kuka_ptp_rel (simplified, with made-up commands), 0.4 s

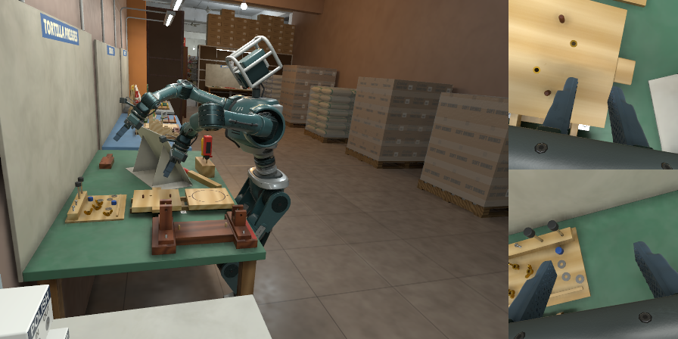R joints 109 11 -109 76 -106 65 74, 642 -24 1066, 65 -2 -76, -4 -100 0, 82. L joints 104 35 -115 123 -117 69 94, 441 110 935, 43 -2 -90, -2 -100 1, 33. Torso joints 395. Base. Camera 505 1506 1387, -30 -91 -29, -95 29 8

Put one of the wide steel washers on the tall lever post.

L: PTP_REL {A1 -2.89, A2 -0.67, A3 -1.16, A4 -19.63, A5 6.30, A6 -8.45, A7 -17.26}
